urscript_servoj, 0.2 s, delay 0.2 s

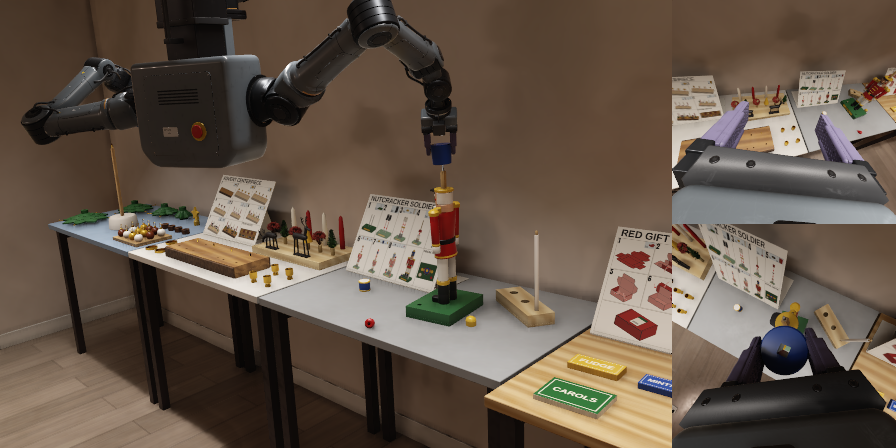R joints 34 126 -47 123 -35 20 -84, 372 -516 1280, 48 16 -86, 33 -95 0, 57. L joints 112 115 -79 121 -61 34 -101, 385 452 1428, 69 -55 -48, -62 -78 0, 94. Torso joints 610. Base. Camera -1369 -1187 1532, 84 49 -23, 49 -87 -7
servoj([0.5850, 2.2005, -0.8151, 2.1542, -0.6111, 0.3499, -1.4647]) # right
rq_move(100) # right
servoj([1.9489, 2.0012, -1.3722, 2.1127, -1.0688, 0.5999, -1.7627]) # left
rq_move(0) # left
set_torso([0.610])
set_base([0.000, 0.000, 0.0000])

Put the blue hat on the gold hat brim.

servoj([0.5530, 2.1673, -0.7690, 2.1317, -0.6290, 0.3460, -1.4638]) # right
rq_move(125) # right
set_base([0.000, 0.000, -0.0002])
